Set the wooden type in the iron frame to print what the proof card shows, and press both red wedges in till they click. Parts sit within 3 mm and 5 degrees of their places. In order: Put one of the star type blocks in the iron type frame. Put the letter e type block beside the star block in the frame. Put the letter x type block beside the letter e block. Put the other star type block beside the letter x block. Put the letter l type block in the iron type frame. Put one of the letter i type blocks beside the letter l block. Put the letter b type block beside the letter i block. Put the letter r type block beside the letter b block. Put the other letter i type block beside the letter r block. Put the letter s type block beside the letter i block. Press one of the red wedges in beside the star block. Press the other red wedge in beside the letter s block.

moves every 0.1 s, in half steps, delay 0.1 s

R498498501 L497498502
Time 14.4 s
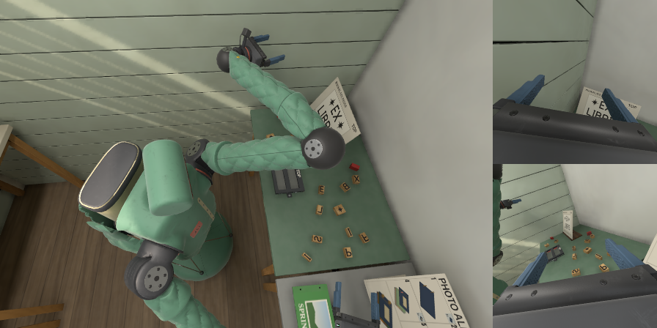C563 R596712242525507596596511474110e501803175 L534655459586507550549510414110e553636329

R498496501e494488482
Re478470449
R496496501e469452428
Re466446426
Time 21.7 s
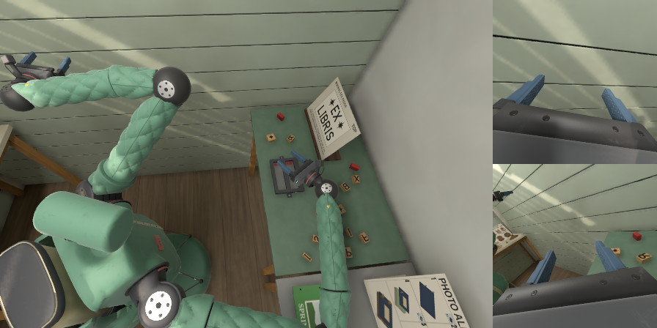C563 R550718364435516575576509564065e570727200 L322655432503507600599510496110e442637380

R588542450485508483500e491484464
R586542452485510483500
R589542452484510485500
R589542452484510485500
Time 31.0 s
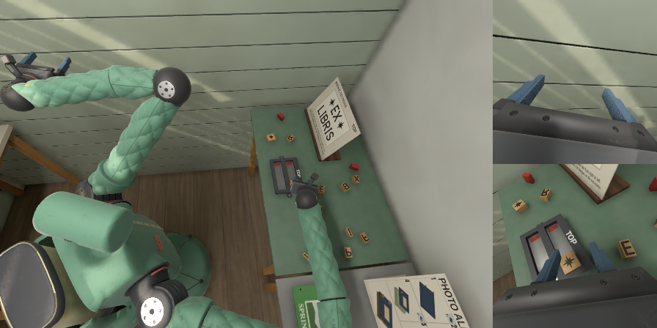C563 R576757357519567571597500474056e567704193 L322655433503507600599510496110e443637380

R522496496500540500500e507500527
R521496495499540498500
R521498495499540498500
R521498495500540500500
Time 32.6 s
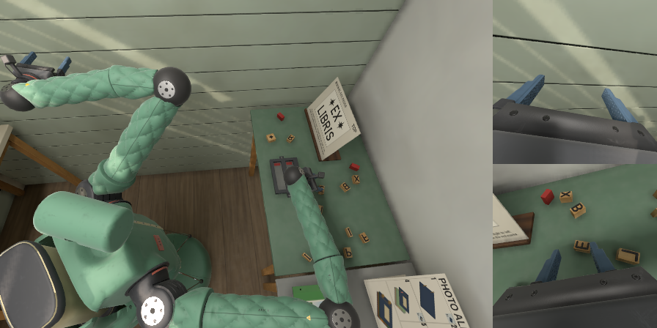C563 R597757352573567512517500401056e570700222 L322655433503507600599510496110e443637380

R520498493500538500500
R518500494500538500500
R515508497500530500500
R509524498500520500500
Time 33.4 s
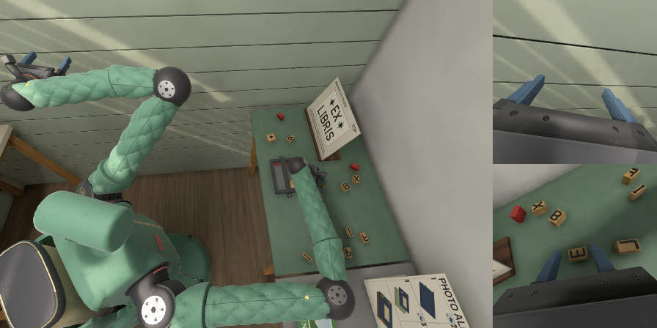C563 R603763351572568486481500402056e571702234 L322655433503507600599510496110e442637380

hold
R506514498
R514530495500502500500
R511536495
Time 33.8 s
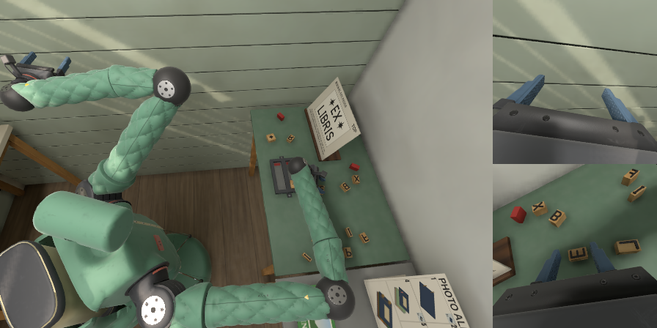C563 R603764351572567486481500402056e571702234 L322655433503507600599510496110e442637380

R503528498500500500500
R497516500
hold
hold
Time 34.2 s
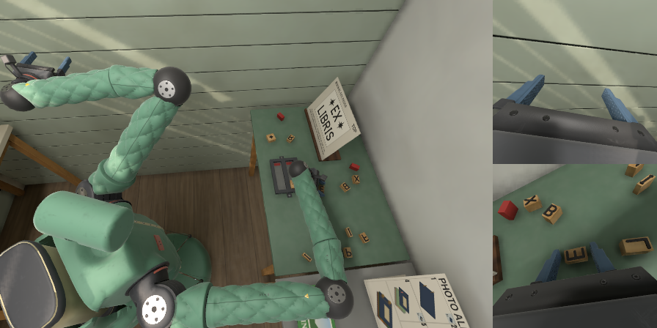C563 R605770350572568485480500402056e572706234 L322655433503507600599510496110e442637380

hold
R498496501500500500460
R498498501500500500460
R497498500500500500460
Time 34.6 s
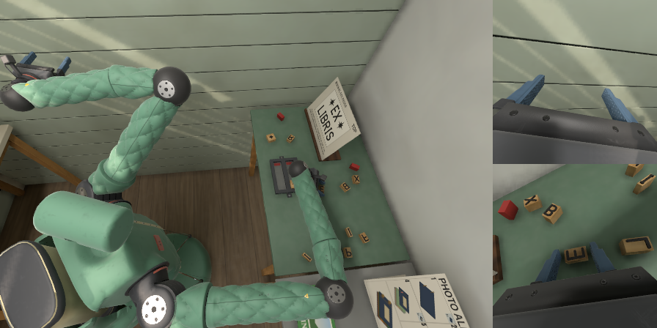C563 R605770350572568485480500402047e572706235 L322655433503507600599510496110e442637380

R497496500500500500460
R497496500500500500490
R497496500500500500490
R497490500500500500490
R496462501500498500500
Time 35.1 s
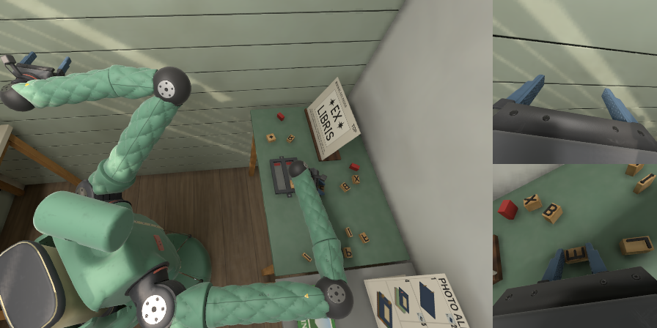C563 R605771350572568485480500402041e572706235 L322655433503507600599510496110e442637380

R494436502500494500500e496474498
R485430506499482498500e496472488
R477442509499470498500e496476478
R474464512498464501500
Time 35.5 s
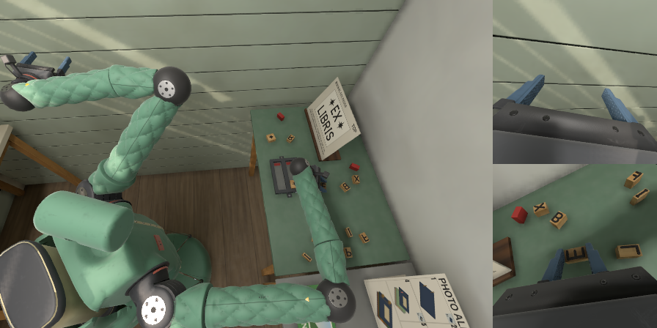C563 R604761351573568489486499401041e571701232 L322655433503507600599510496110e442636380

R475482513498460501500
R473496515497460500500
R472498513499460498500
R471496514500460500500
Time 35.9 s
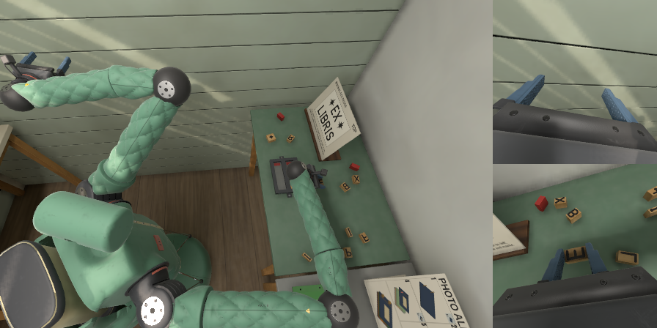C563 R599756353573568508514498401041e571699224 L322655433503507600599510496110e443637380

R469496513500460500500e499502468
R469496513499462498500
R471496514499462498500
R471498514497460500500
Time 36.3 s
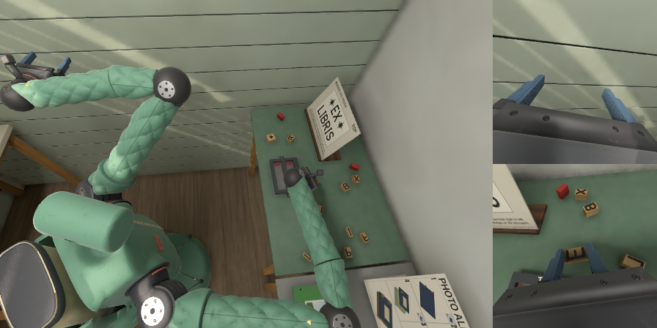C563 R593756356568567528540497409041e570699217 L322655432503507600599510496110e443637380

R472498513498460501500
R471496511500460500500
R469496513499460498500e498504477
R469496513499460498500e497500482
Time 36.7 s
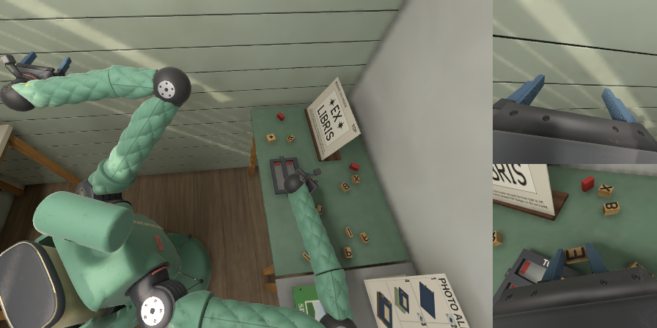C563 R587756359556568547567495426041e569701208 L322655433503507600599510496110e443637380

R469494513499460498500
R469496513500460500500
R469498513500460500500
R469498513499462498500
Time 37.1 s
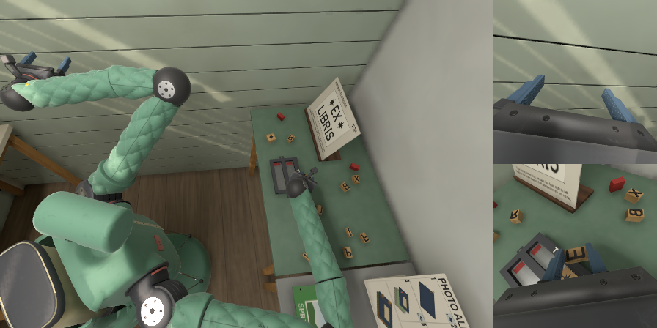C563 R582756362544568559584494445041e569701204 L322655433503507600599510496110e443637380

R468498514500460497500e499500496
R469496513500460497500e499496498
R470496510500460500500e499496498
R468496511500460500500
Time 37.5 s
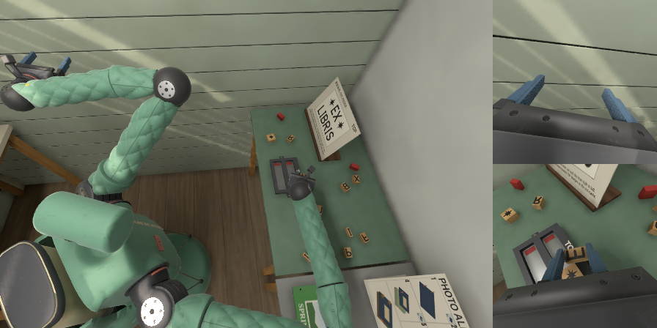C563 R576756364526567569595492471041e568701202 L322655433503507600599510496110e443637380

R471496511499462498500
R471498511499462498500
R473502510502464499500
R478518507502474499500e506520515
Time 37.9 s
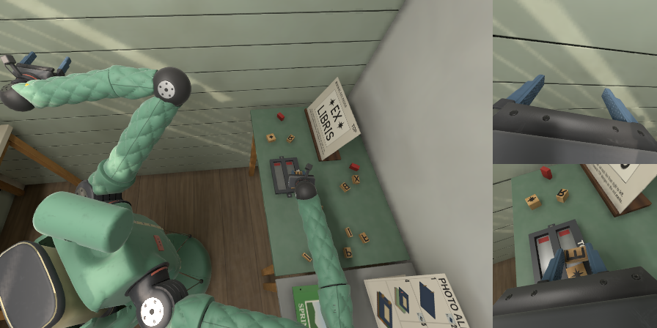C563 R570756367507568573600492498041e568701201 L322655433503507600599510496110e443637380

R485530503500486500500e506518515
R493520500
R496506501500498500500
hold
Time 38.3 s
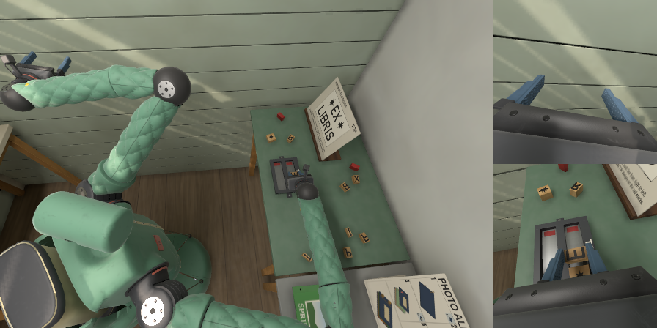C563 R568761368497567574599492511041e569704202 L322655433503507600599510496110e443637380

hold
R498508497
R498520494502500499500
R498520494
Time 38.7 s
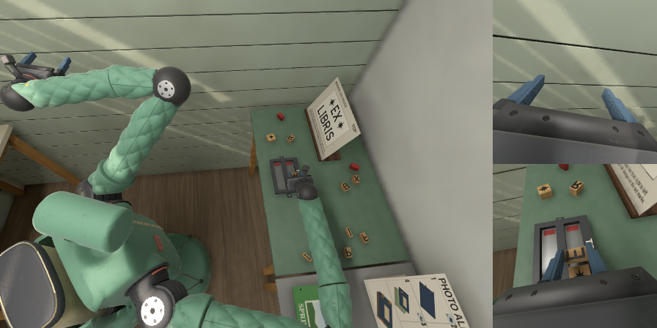C563 R568764367497567574599491511041e569705202 L322655433503507600599510496110e443637380

R498508497
R496502498
R494502499
R494502499499500506500
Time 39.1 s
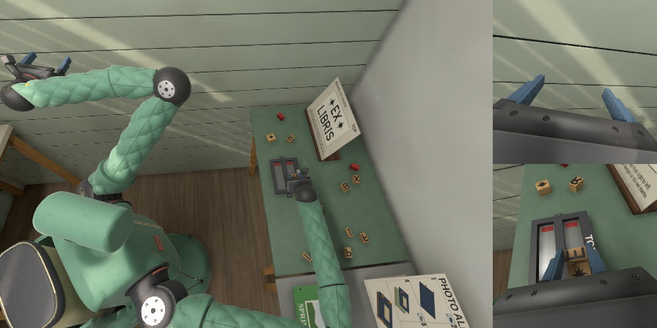C563 R568765367498567574599491511041e569706201 L322655433503507600599510496110e443637380

R497504500498500511500
R499508498498500511500
R499510498497500510500
R499506498499500506500
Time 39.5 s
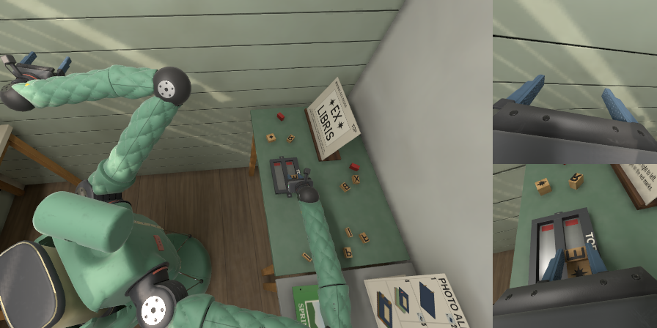C563 R568767366493567574599499511041e569709201 L322655433503507600599510496110e443637380

R497502500
R496500498
hold
hold
hold
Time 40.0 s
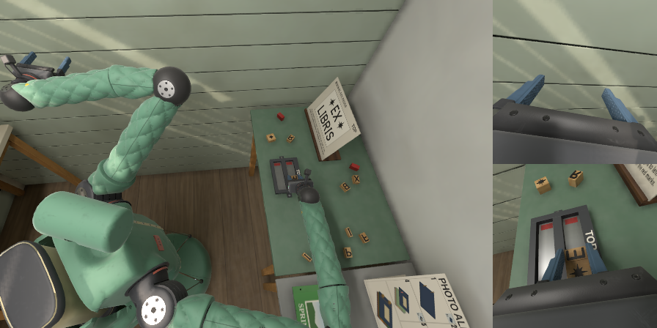C563 R568768366492567574599499511041e569709201 L322655433503507600599510496110e442637380

R497498500500500500515
hold
hold
hold
R498480501
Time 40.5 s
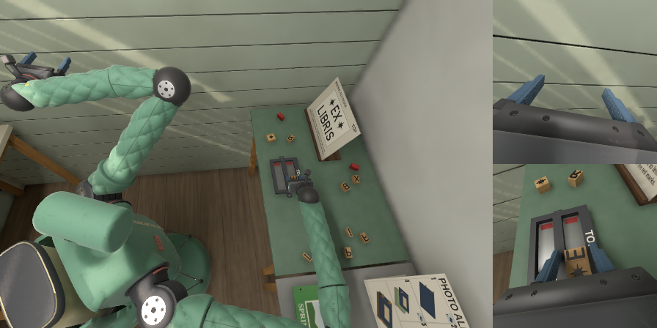C563 R568768366492567574599500511056e569709201 L322655433503507600599510496110e442637380

R500448500500502500500e498480504
R516430501500510500500
R538434502500524500500
R556458501500534500500
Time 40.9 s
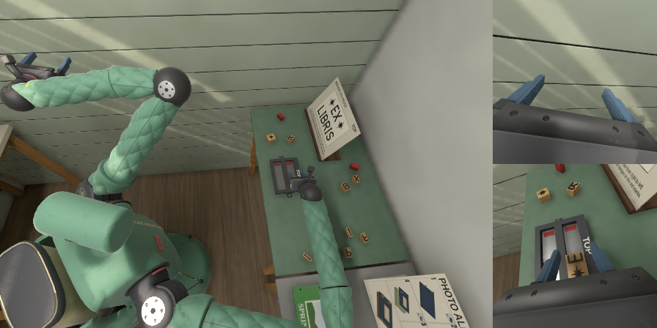C563 R572758366498567574600500503056e568704200 L322655432503507600599510496110e442637380

R563478501500538500500
R566492501502540499500
R566496501502540499500
R563496501502540499500e503490528
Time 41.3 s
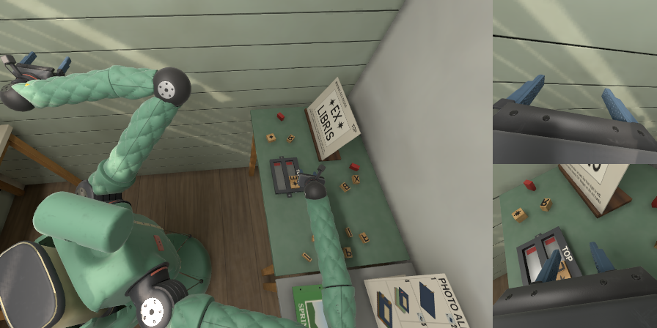C563 R584755366516567573598500479056e568700201 L322655433503507600599510496110e443637380

R563496501499540498500
R561496502499538498500
R560496501502538499500
R562498499502540499500
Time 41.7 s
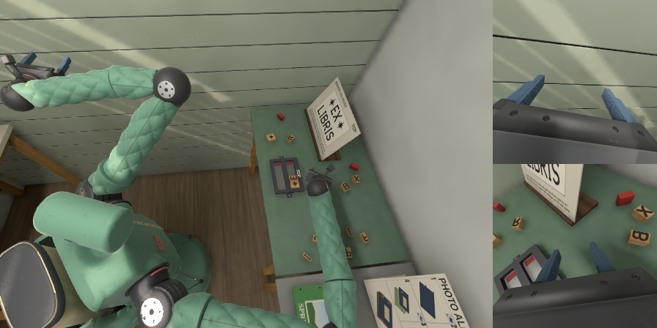C563 R598755366535567566588500453056e568699205 L322655433503507600599510496110e443637380

R564496500500540497500e506500542
R563496501500538497500e506496548
R562494499500540497500
R562496499499540498500
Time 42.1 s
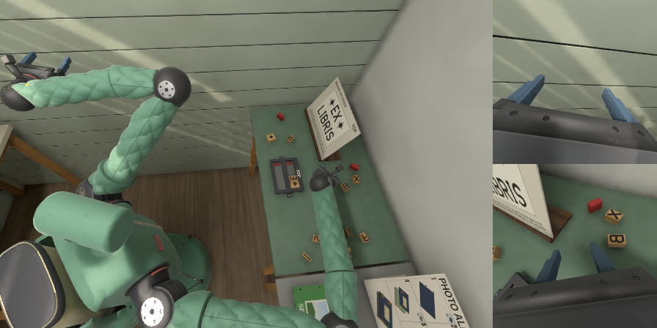C563 R613755366555566552569500428056e570698213 L322655433503507600599510496110e442637380

R562496499499540498500
R562498499500540500500
R562496499502540499500e503500565
R562494499500538497500e501498569
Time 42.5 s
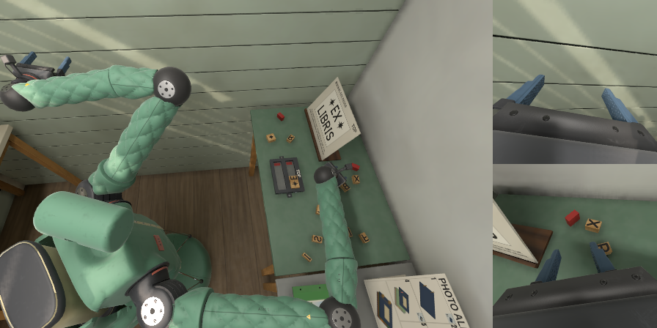C563 R625755366566566537549500413056e570699220 L322655433503507600599510496110e442637380

R562494499500538497500e501502572
R559496499499540498500e500508577
R560496501499540498500e498508581
R560502501499538498500e496512582
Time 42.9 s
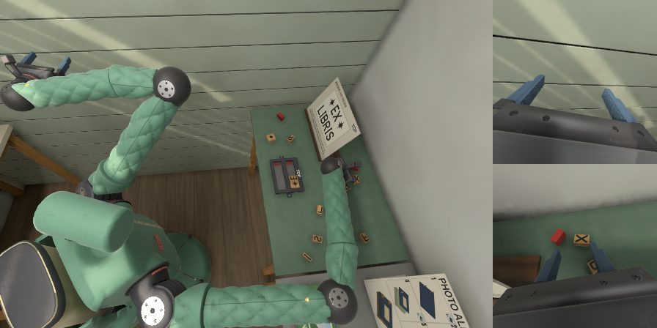C563 R639755366574565517523500403056e570698232 L322655433503507600599510496110e442637380

R556512499499536498500
R543522498499530498500
R522532499
R506530498502506499500
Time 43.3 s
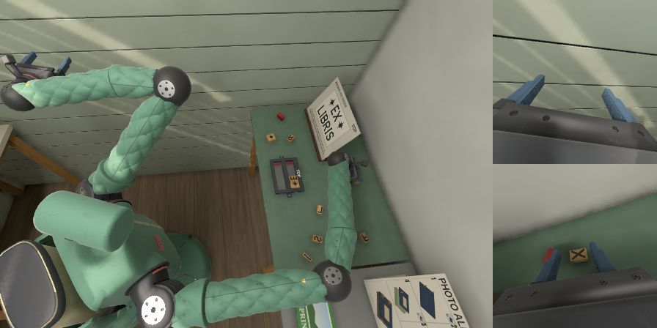C563 R650759366576565499500499400056e570700246 L322655433503507600599510496110e442636380

R499514498
hold
hold
hold
R506514501
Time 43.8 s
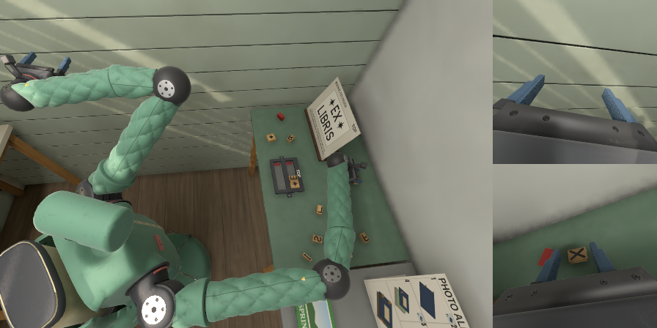C563 R650763365576565499499500400056e570702247 L322655432503507600599510496110e442636380

R514530499499502498500
R512536499
R504528499
R499514498500500500500
